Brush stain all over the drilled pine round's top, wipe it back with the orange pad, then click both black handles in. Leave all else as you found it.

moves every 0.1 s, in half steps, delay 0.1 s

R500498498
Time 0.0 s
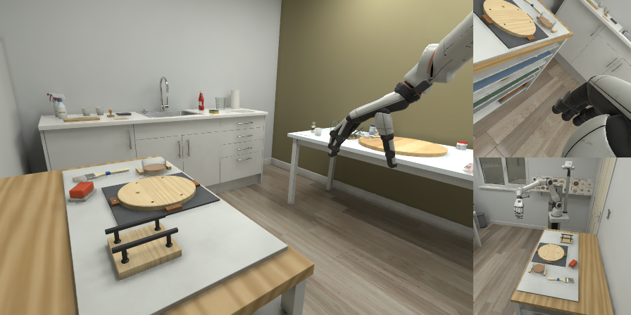C516 R594546429500600500422500563136t521485675i530648677m506649678r482650673l460647646e593458316

B499498502
B498492508
B497484516
B495476523
R500500500 B493469531
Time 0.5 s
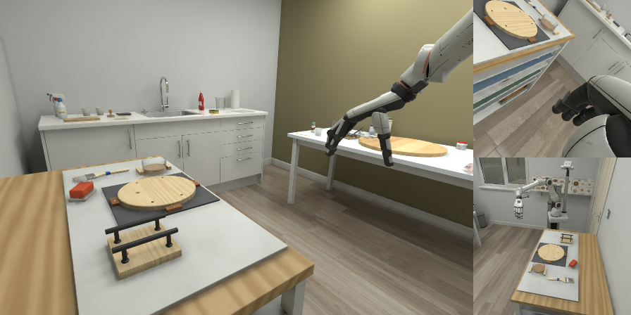C516 R592546433500600500420500559136t521484675i530648677m506649678r482650673l460647646e596458320

B492462538
B491455544
B490450550
B490445555
B489440559
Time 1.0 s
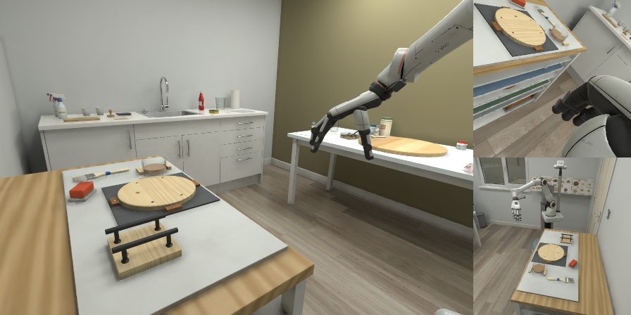C516 R582546448500600500410500544136t521484675i530648677m506649678r482650673l460647646e607458337

B489436564
B488433567
B488433567
B488432568
B488432568
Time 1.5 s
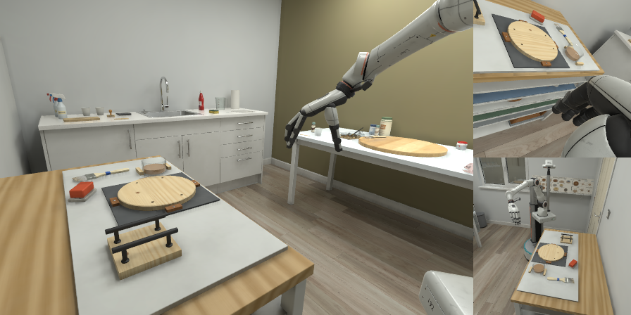C516 R564546465501600500402501520136t521484675i530648677m506649678r482650673l460647646e616458365

B488432568
B489435565
B489437562
B489441558
B490446555
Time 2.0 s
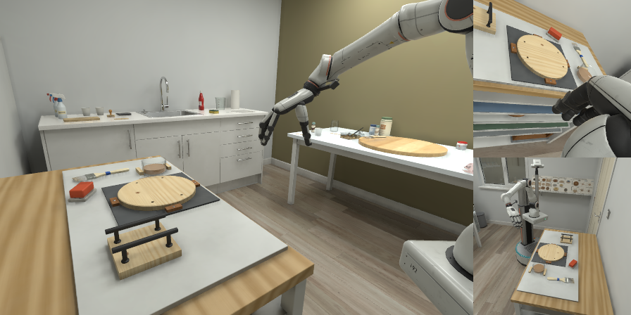C516 R543546478501600500400501496136t521484675i530648677m506649678r482650673l460647646e618458392

B491451549
B491457543
B492464536
B494471530
B495478523
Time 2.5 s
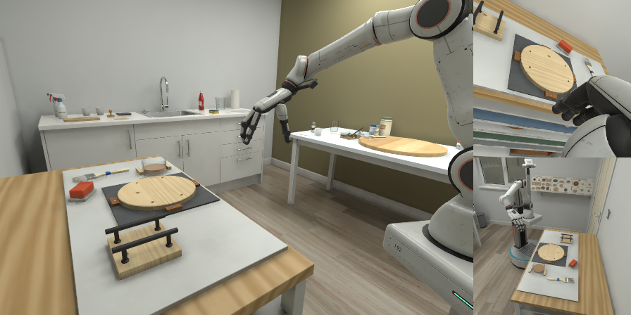C516 R528546482501600500402501480136t521484675i530648677m506649678r482650673l460647646e615458410

B497486514
B498494506
hold
hold
hold
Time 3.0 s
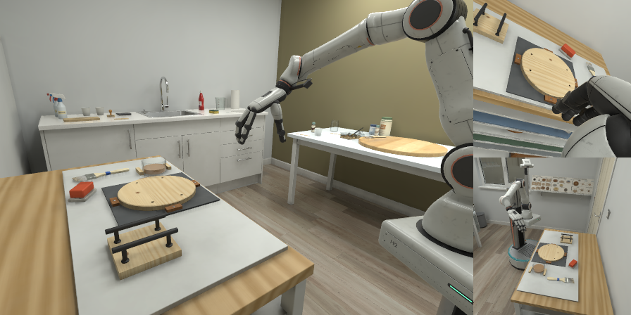C516 R526546482501600500403501478136t521484675i530648677m506649678r482650673l460647646e615458412

hold
hold
B499496502
B499491505
B498485508
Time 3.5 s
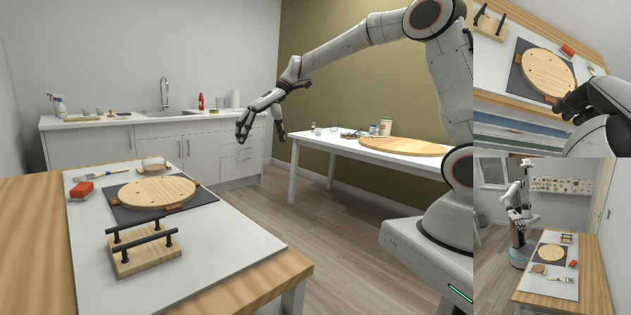C516 R525546483500600500403500477136t521484675i530648677m506649678r482650673l460647646e614458414

B497480511
B496475514
B495470516
B495465519
B494461521
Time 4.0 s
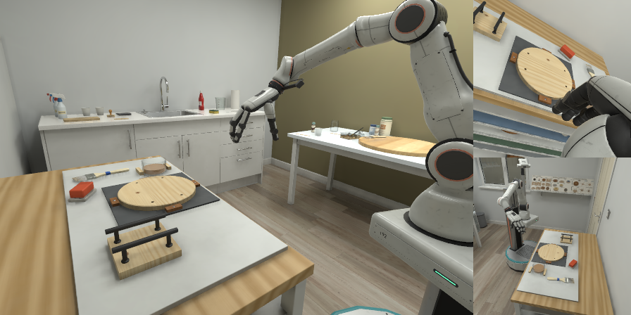C516 R519546491500600500404500472136t521484675i530648677m506649678r482650673l460647646e611458427

B494457523
B493452526
B493448528
B493444531
B493442532
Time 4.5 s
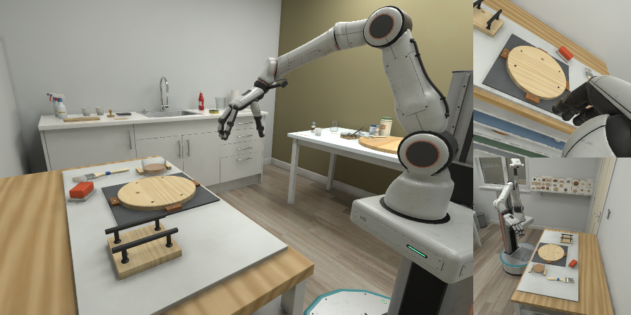C516 R505546504500600500408500462136t521484675i530648677m506649678r482650673l460647646e604458450

B492439533
B491436535
B491433537
B491432537
B491430538
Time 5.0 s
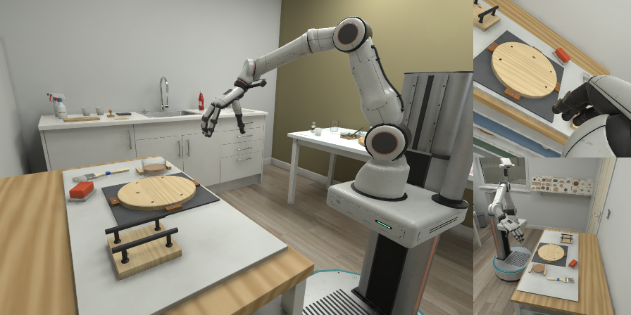C516 R488546517500600500413500451136t521484675i530648677m506649678r482650673l460647646e594458472

B491428539
B491428539
B491427540
B491428540
B491427540
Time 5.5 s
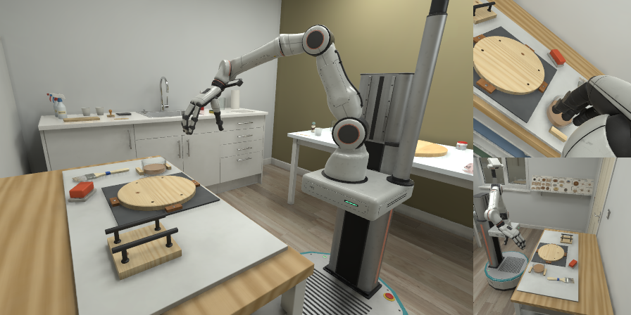C516 R464546531500600500421501438136t521484675i530648677m506649678r482650673l460647646e576458502

B491428539
B491429538
B491432537
B491434536
B491436535
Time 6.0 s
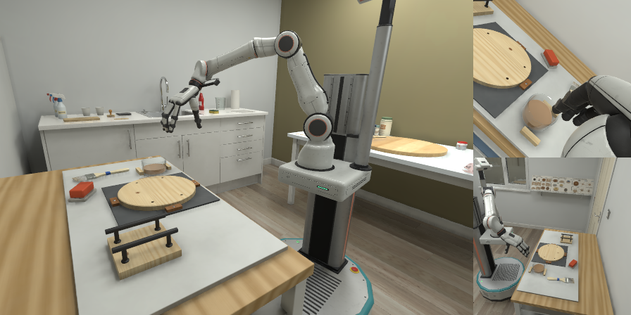C516 R437546542500600500432501426136t521484675i530648677m506649678r482650673l460647646e550458534

B492438534
B492441533
R502498498 B493444531
B493448528
B493452526
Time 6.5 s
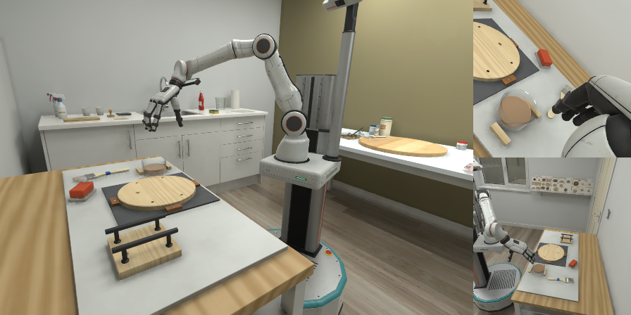C516 R415546546500600500442501419136t521484675i530648677m506649678r482650673l460647646e528458552

B494456524
B494460522
B495465519
B495470517
B496475514
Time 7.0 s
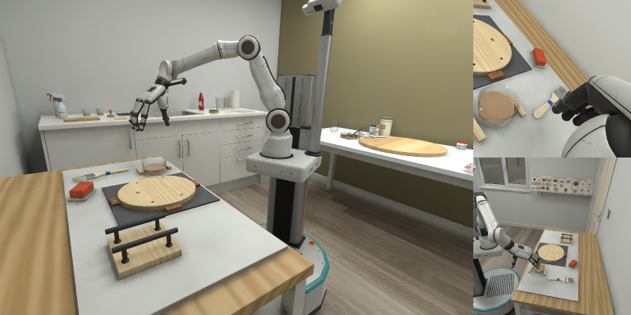C516 R402546548500600500448501415136t521484675i530648677m506649678r482650673l460647646e515458562

B497479511
B498485508
B498490506
B499495503
hold
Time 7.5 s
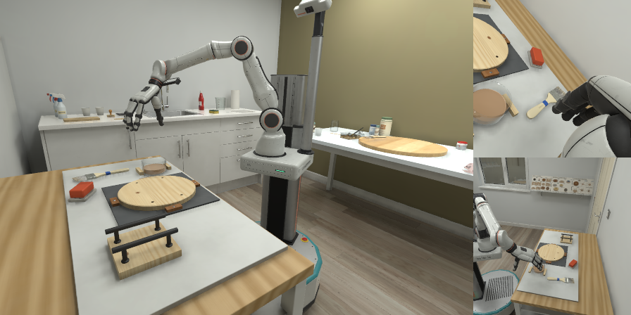C516 R396546548500600500451501413136t521484675i530648677m506649678r482650673l460647646e508458567

hold
hold
hold
hold
Ri501500500r500495501
Ri502500500m501500500r500467498l502482507
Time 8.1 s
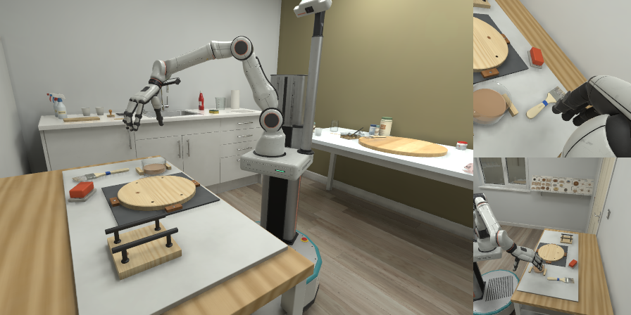C516 R396546548500600500451501413136t521484675i530648677m506649678r482650673l460647646e507458567

Ri503500500m502500500r502419471l506440504
Rm503500500r503418436l510413472
Rr503450428l508433436
Rr501488453l503471440
Ri501500500r501500483l500498471
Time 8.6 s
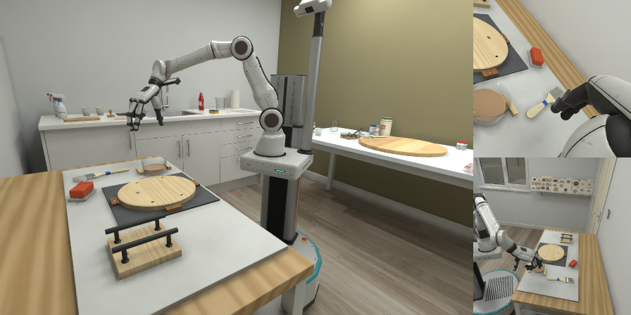C516 R396546548500600500451501413136t521484675i533648677m509649678r485557612l470556619e507458567

Rr500501496l500503492
R499500494500504500500t500504501i500493501m500496500r500500498l501501495
R492508481500518500500t500509501i500488501m500491500l501501496
R483516465500532500500t500511501i500486500m500488500
R476522454500544500500t500513500i500489500m500488500
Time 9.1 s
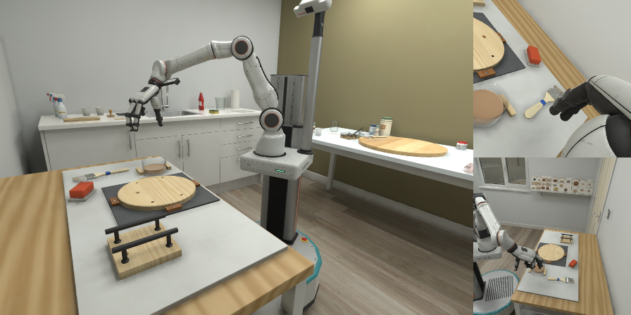C516 R395547547501600500446501416133t521489676i533640678m509645678r486557594l470555585e508458566

R473526448500552500500t500512500i500489500m500488500
R473526446500552502500t500512500i500487500m500488500
R473524448500550504500t500513500i500488500m500488500
R475520452500546504500t500512500i500488500m500488500
R480518458500540504500t500511500i500488500m500488500
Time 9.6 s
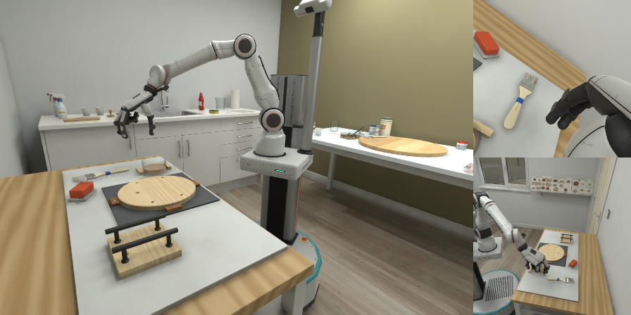C516 R386555532502600499412501453089t522511677i533619678m509623678r486557594l470556585e509457559

R480518460500536502500t500510500i500490500m500488500
R480518462500536502500t500510500i500495500m500490500
R480518462500534502500t500503500i500498500m500495500
R482516462500534502500t500502500i500499500m500497500
R480516462502536502500t500499500m500499500
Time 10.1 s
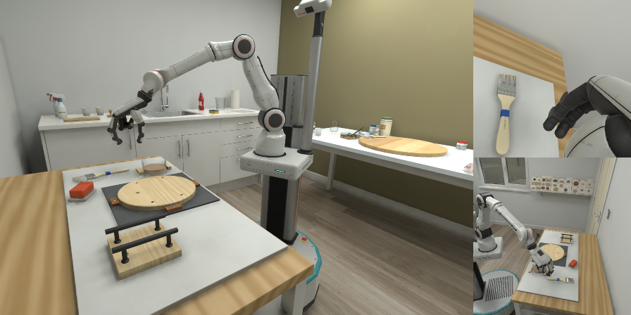C516 R380560521501600498401501485063t522524677i533607678m509608678r486557594l470556585e506459553

R480518460502538502500t500505499i500496499m500497499r500500498l500500498
R478520458502540502500t500503500i500499500m500499500r501500500l500500499
R473524452502546502500t500504500i500498500m500498500r500500499
R469526447502552502500t500500501i500502501m500501501r500500501l501500501
R466526443502554502500
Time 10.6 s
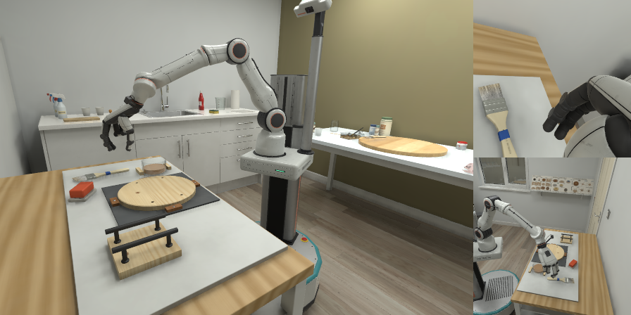C516 R373566510500600498403501525056t522527676i533605678m509605678r486557593l470556584e496468541

R466526443502554500500
R469524445500552500500
R471522449500550502500
R478518460502540502500
R485514469502530500500
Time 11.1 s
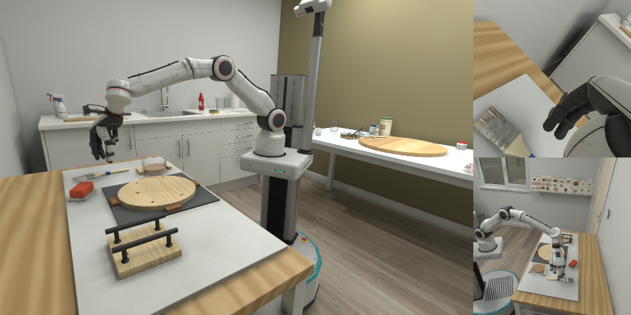C516 R365572496499600498424501565059t522526677i533606679m509607678r486557594l470556585e483485528

R493506485500516500500
hold
hold
hold
R502498500
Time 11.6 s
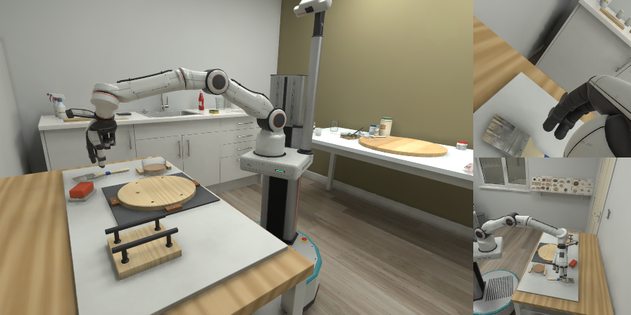C516 R362574492498600498435500576059t522526677i533606679m509607678r486557594l470556585e478496523

R483500494
R469528495505500491500
R459544492
R462540486496500504500
R479534490
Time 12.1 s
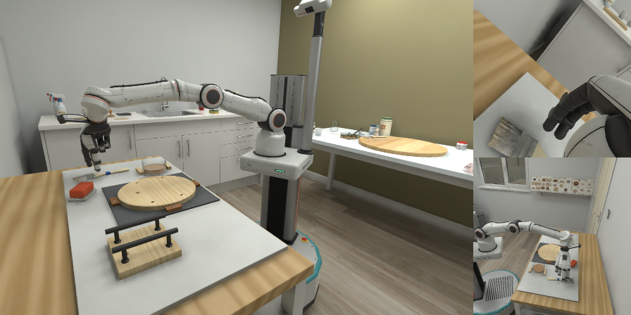C516 R356580490502600500435501576059t522526677i533606679m509607678r486557594l470556585e470518520

R496542498
R500546500
R500536500
R504530500i501502500
R504524500500500498500m501502500
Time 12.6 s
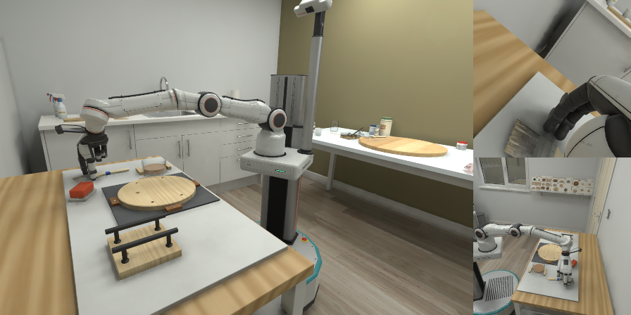C516 R353587489498600498435500576057t521526677i533605678m508605678r486557594l470556585e470518520

R504520500
R504516500i502503501m501502501
R504514500t500499499i502503500m501502501
hold
Rm501503501
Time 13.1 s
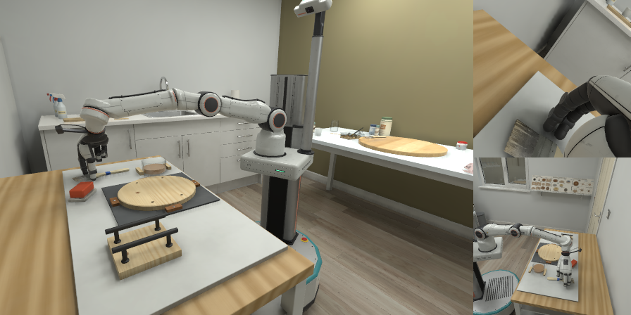C516 R353587489498600499435500576058t522527677i533605678m509606677r486557594l470556585e470518520

hold
Ri501503501
Rt500504501i500496501m500496501
R502512500t500510501i499490501m500490501
R502510500t500504500i499499500m500499500
Rt500512498i499495498m500495498r500501497l500500497
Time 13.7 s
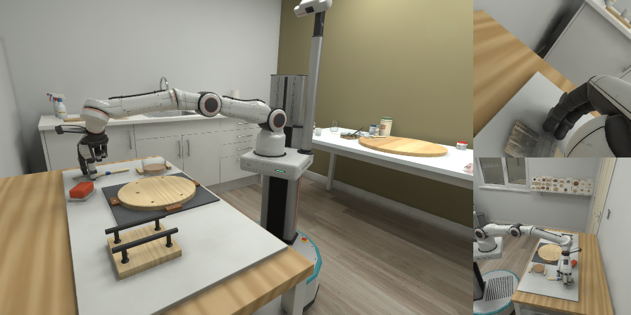C516 R353587489498600499435499576052t521529677i534602679m509602678r486557594l470556585e470519519

Rt501519496i499490497m499492497r500500496l501500496
Rt502520496m499491498r500500496
Rt502517497i500492499r500500496l501501496
R502508504r500500496
Rm500495499r500501496l501501497
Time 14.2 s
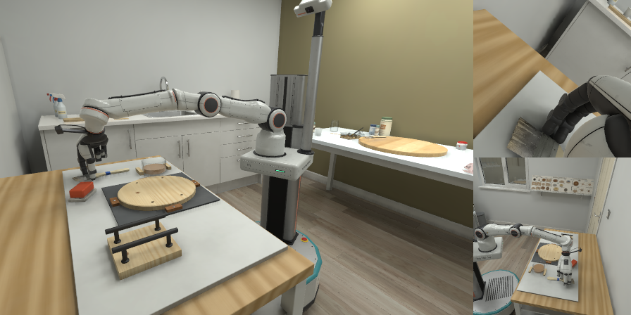C516 R353587489498600498435500576043t521534676i533598677m508598676r486557589l470556580e470519519

Rt502517497r500501496l500501497
Rm500494499r500501496l500501497
R502500504
R504484504i499493499r499501497l500501497
R506454501500498500500
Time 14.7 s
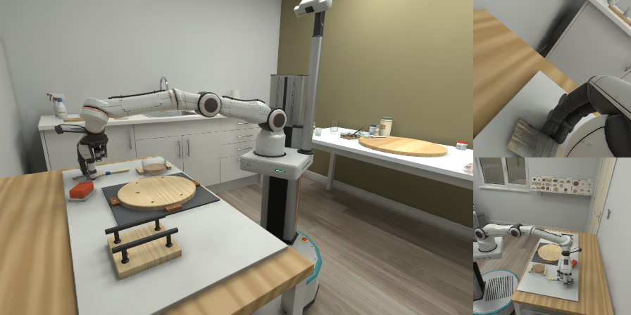C516 R354587489499600498435500576043t521535676i534599677m509598677r486558583l470558575e470518520

R510418499500492500500
R522410498500488500500t501516497m500492498r500502498l500501499
R538424494500486500500
R549440491500486500500
R563464488500486500500
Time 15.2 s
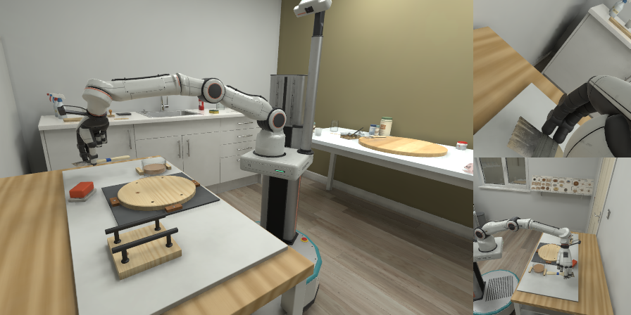C516 R359568488499600498428500569043t521535676i533599678m509598678r486560580l469560573e478496523

R575488487500486500500
R583500486500484500500
R595502485500482500500
R605502484500480498500
R609504482500480498500
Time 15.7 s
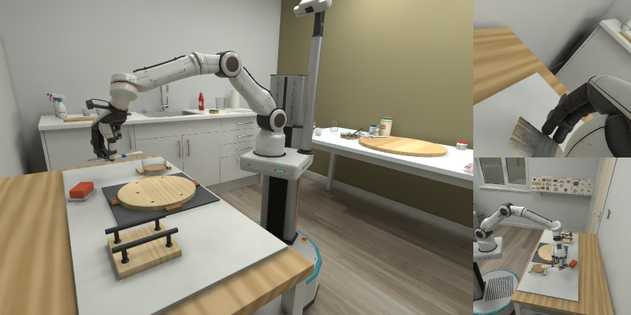C516 R378566484498600498419500558043t521535677i533599678m509598678r486560580l469560572e493476526

R609504482502480498500
R609504480502480498500t500515497r499501499
R607502480500478498500
R609504482500478496500
R609504482500480496500
